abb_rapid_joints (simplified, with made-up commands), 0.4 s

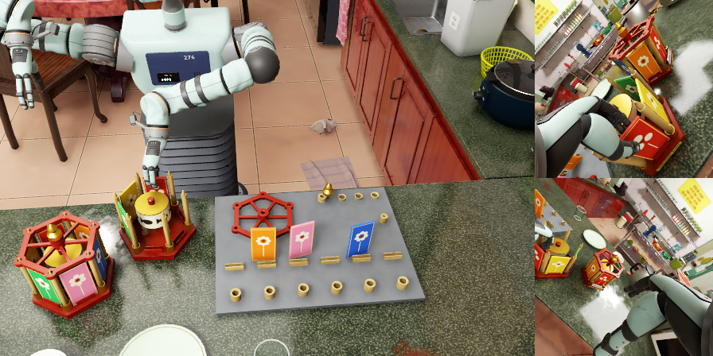R joints 146 117 -93 129 -113 105 -170, 387 -340 354, 0 0 -100, 100 0 0, 81, tips 13 -10 103, 18 89 104, 3 90 105. L joints 118 32 -95 105 88 -82 124, 493 -66 137, -1 -2 -100, -99 15 1, 23, tips 12 -21 105, 18 -57 105, 3 -56 105. Torso joints 175. Base. Camera 1476 159 1036, -73 6 -68, 8 100 0
T_ROB_R: MoveAbsJ [145.8,117.0,-93.3,129.5,-112.9,104.6,-170.3], v10, fine, tool0;
T_ROB_R: g_MoveTo 80.6;
T_ROB_R: Set_thumb [12.6,-10.3,103.3];
T_ROB_R: Set_index [17.8,89.0,104.3];
T_ROB_R: Set_middle [3.4,89.6,105.3];
T_ROB_L: MoveAbsJ [118.1,31.7,-94.5,105.4,88.2,-82.1,123.8], v10, fine, tool0;
T_ROB_L: g_MoveTo 22.8;
T_ROB_L: Set_thumb [11.7,-21.0,104.7];
T_ROB_L: Set_index [18.0,-57.3,105.4];
T_ROB_L: Set_middle [3.4,-55.5,104.6];
Set_torso [174.7];
Set_base [0.0,0.0,0.0];

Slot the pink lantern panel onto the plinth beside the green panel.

T_ROB_L: MoveAbsJ [118.2,31.7,-94.4,105.4,88.4,-82.1,123.6], v10, fine, tool0;
T_ROB_L: g_MoveTo 25.8;
T_ROB_L: Set_thumb [12.7,-20.1,104.7];
T_ROB_L: Set_index [18.0,-59.8,105.4];
T_ROB_L: Set_middle [3.4,-58.8,105.3];
Set_base [-0.1,0.0,0.0];
